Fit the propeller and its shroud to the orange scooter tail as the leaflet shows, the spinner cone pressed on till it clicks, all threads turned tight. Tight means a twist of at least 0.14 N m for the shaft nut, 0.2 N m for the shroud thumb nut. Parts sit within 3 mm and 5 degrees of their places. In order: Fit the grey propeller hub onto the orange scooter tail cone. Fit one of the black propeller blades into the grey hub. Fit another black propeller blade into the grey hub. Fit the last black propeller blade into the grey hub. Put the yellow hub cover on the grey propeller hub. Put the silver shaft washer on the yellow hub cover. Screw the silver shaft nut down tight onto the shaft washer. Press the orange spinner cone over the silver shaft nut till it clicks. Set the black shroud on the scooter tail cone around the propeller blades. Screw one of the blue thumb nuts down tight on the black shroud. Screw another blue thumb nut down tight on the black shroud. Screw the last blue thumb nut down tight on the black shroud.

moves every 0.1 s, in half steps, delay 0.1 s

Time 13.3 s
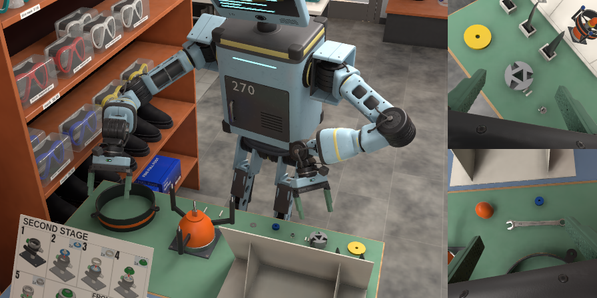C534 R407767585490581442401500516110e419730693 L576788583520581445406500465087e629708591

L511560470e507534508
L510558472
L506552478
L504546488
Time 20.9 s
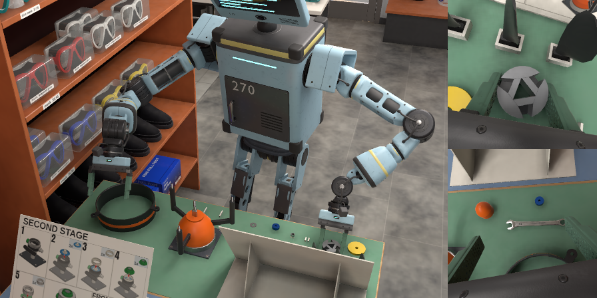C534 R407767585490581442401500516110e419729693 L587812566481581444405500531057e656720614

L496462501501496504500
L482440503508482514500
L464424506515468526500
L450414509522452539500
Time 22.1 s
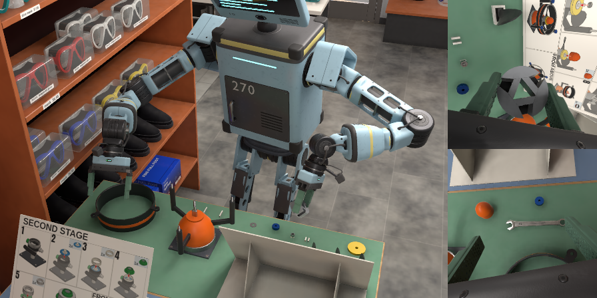C534 R407767585490581442401500516110e419729693 L557770570468586461457450425057e650720607

L435458509546424540500
L437462508547422537500
L437464510549422536500
L438468512550422534500
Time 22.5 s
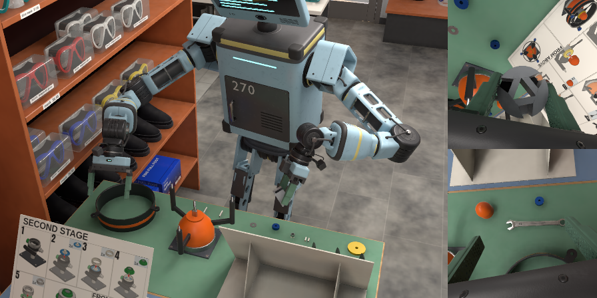C534 R407767585490581442401500516110e419729693 L543761572462588470522477405057e637730601

L437472510551422531500
L437478510552424529500
L437482510554424526500
L437484510555422523500
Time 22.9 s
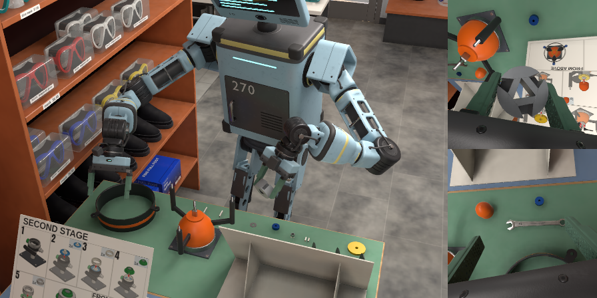C534 R407767585490581442401500516110e419729693 L529755574456588480573522435057e622738598

L437488510556422521500
L437494510558424520500
L437500510559424517500
L439504509560424515500
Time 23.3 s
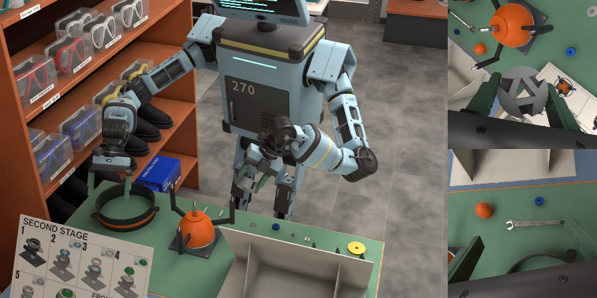C534 R407767585490581442401500516110e419729693 L514752577451586490587550501057e605746597

L439510509561424512500
L439518509564426509500
L437526510563426507500
L441536509560430504500
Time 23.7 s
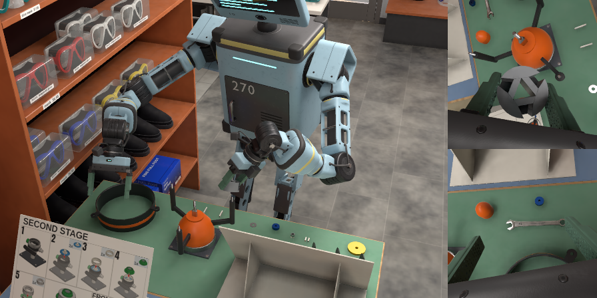C534 R407767585490581442401500516110e419729693 L501754579446584500562540568057e589753602

L447542508555438502500
L460538507542454503500
L474526504529470501500e481512516
L489512500513486499500
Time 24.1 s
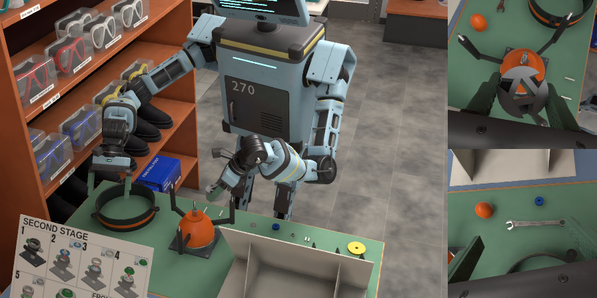C534 R407767585490581442401500516110e419729693 L489763581442581508522506597057e577759609

L498504501
L500500500500498500500
L500500500
hold
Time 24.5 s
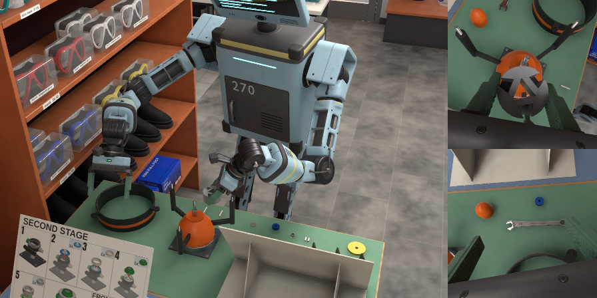C534 R407767585490581442401500516110e419730693 L488765581442581509515500599057e577759610

L498500501
L484502504
L471504507
L461506509501500502500
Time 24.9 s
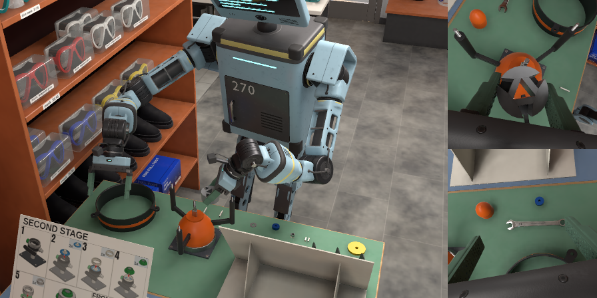C534 R407767585490581442401500516110e419730693 L485765582442581509515500599057e575759610

L454508510
L454508510
L458508508
L474512504
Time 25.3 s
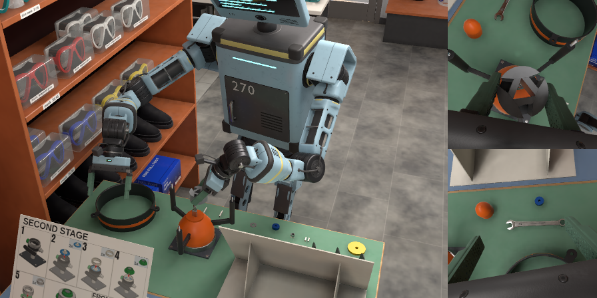C534 R407767585490581442401500516110e419730693 L476767584441580509515500599057e569758612

L490518502
L498528501
L500534500
L500536500
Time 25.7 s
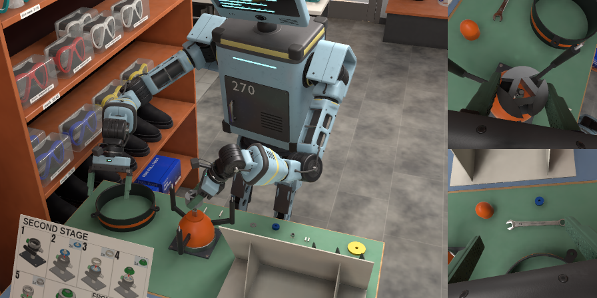C534 R407767585490581442401500516110e419730693 L473772584441580509515500599057e567758613

L500532500
L500524500
L500518500
L500518500
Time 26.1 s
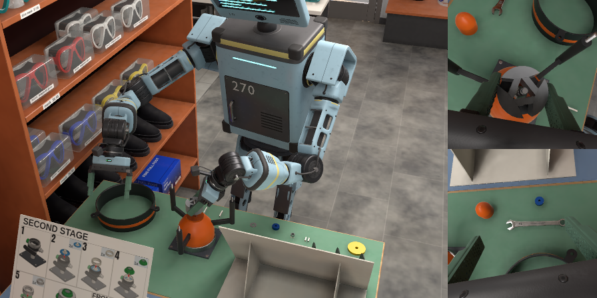C534 R407767585490581442401500516110e419730693 L473778584441580509515500599057e568761615

L500522500
L500532500
L497528499
L499510498
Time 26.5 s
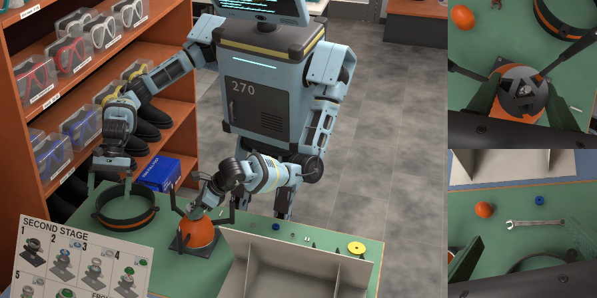C534 R407768585491581442401500516110e419730693 L473784584441580509515500599057e569762617

L500502500
hold
hold
L500500500500500500519
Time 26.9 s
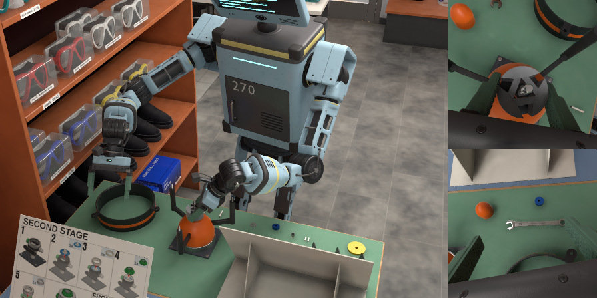C534 R407767585490581442401500516110e419730693 L473784584441580509515500599057e569762617

hold
hold
hold
L500490500
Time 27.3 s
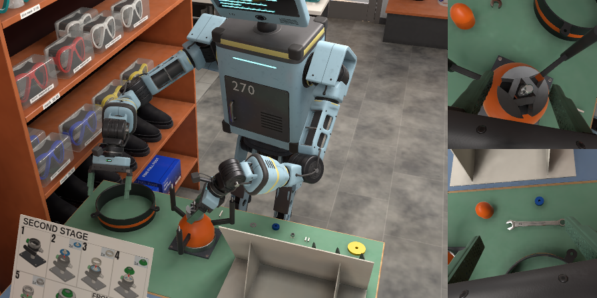C534 R407767585490581442401500516110e419730693 L473784584441580509515500599076e569762617

L502472499e502492488
L506452498e501486482
L509438496
L523440482500498504500
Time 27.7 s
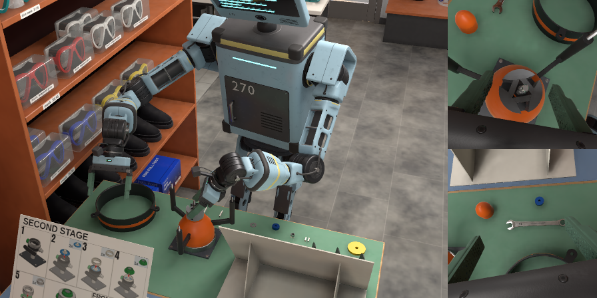C534 R407767585490581442401500516110e419730693 L474777584441580509515500599076e569761615

L550464458499498509500
L574484442498496512500
L590490440496496512500
L597494446496496512500
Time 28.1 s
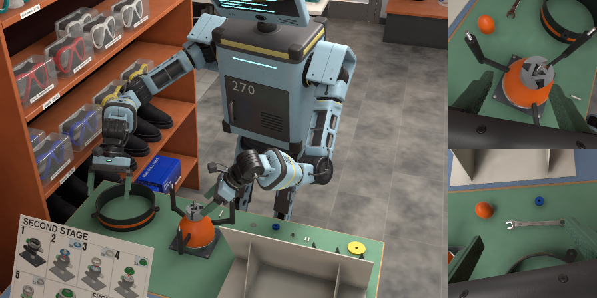C534 R407767585490581442401500516110e419730693 L486769574435576506512502599076e576760612

L602498453496496512500e587514502
L603502456496496512500e587510506
L605502456498496512500
L605502460498496512500
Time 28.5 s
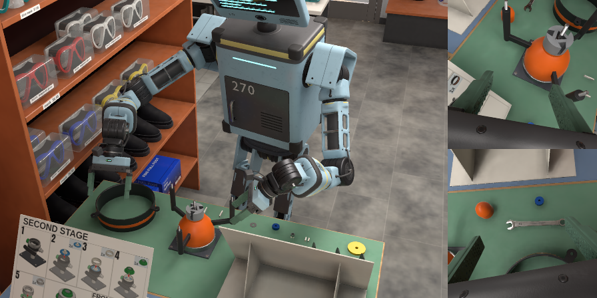C534 R407767585490581442401500516110e419730693 L509769564428570502509506599076e595764612

L606506464498496512500
L604506465496496512500
L605508466496496512500
L608510468498496512500
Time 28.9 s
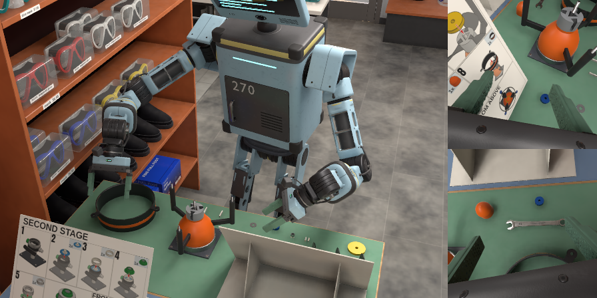C534 R407767585490581442401500516110e419730693 L533770556422563498505509600076e611765617

L608512469498496512500
L607514472497496510500
L606516475497496510500
L609518476498496512500
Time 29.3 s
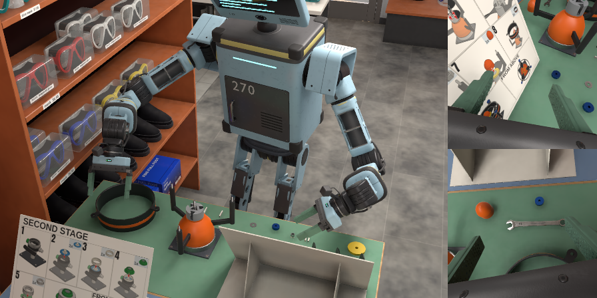C534 R407767585490581442401500516110e419730693 L557773549417556495501511599076e623764622

L608522478498496512500
L606526479498496512500
L605530484497496510500
L604536486497496510500
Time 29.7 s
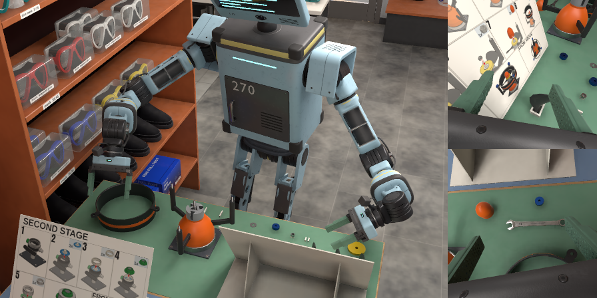C534 R407767585490581442401500516110e419730693 L581778545413548491497512599076e631762625

L602542491498496512500
L595548496498496512500
L583552503497496510500
L565548506499496507500
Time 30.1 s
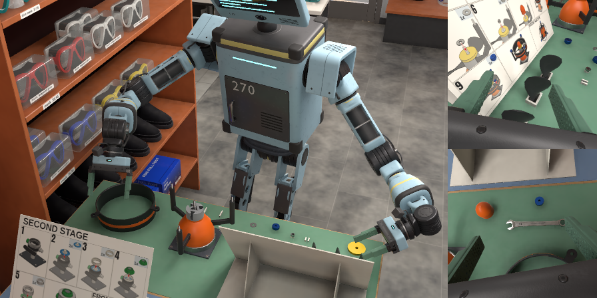C534 R407767585490581442401500516110e419730693 L603788544409540488493513599076e636759625

L543536504500498504500
L522522502
L507510501
L501502502499500498500
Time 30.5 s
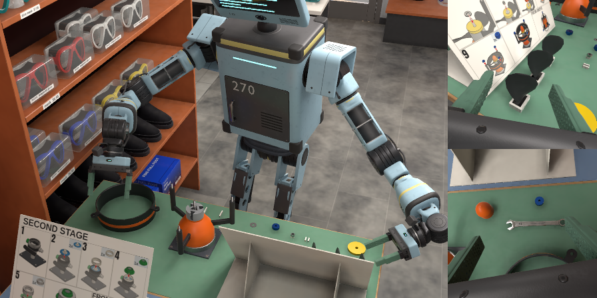C534 R407767585490581442401500516110e419730693 L612794545408537486491513599076e637757623

hold
hold
L490512497
L483524496502500499500
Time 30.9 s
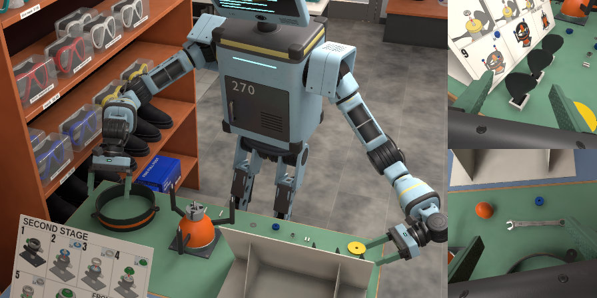C534 R407767585490581442401500516110e419729693 L611794545408537486491514599076e637757623

L477528496
L473526496
L471520497
L477512496
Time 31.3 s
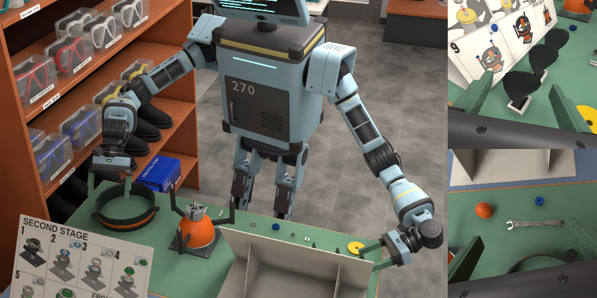C534 R407767585490581442401500516110e419730693 L606800544408538487491513599076e634758622

L488506496
hold
hold
L500500500502500499460
L500500500502500499460
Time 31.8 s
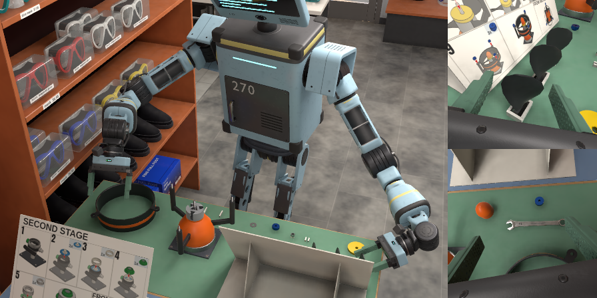C534 R407767585490581442401500516110e419729693 L604802544408538487491513599076e632759621

L500500500500500500460
L500500500500500500460
L500500500500500500490
L500500500500500500490
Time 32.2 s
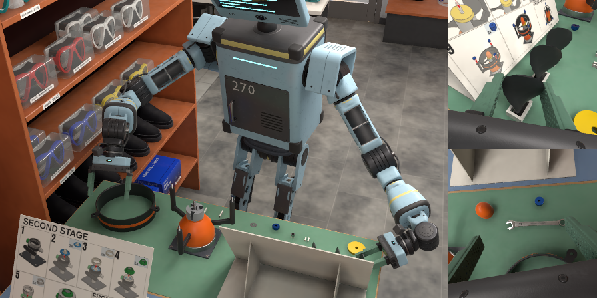C534 R407767585490581442401500516110e419729693 L604802544408538487491513599050e632759621

L500500500500500500490
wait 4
L501484502
L498466501497500499500
L487454499492506497500
L471448497483512494500
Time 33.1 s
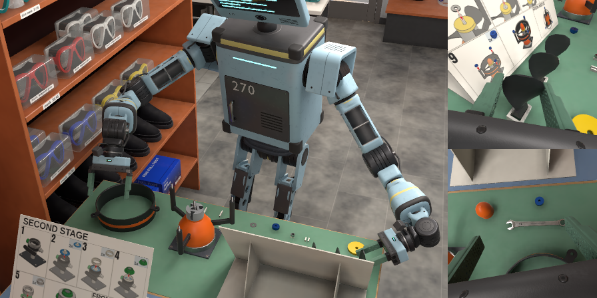C534 R407767585490581442401500516110e419730693 L603797544409539487492514599050e633759623

L449440497470522489500
L429434500459530484500
L414438506454536482500
L404446513451540481500
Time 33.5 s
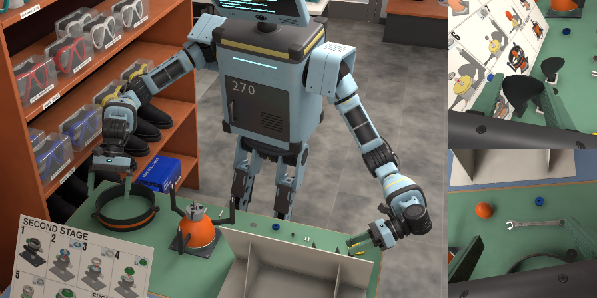C534 R407767585490581442401500516110e419729693 L590783543411545493513538591050e633760624

L400456519450542483500
L398462524449544486500
L397470528452546487500
L399476532452548489500
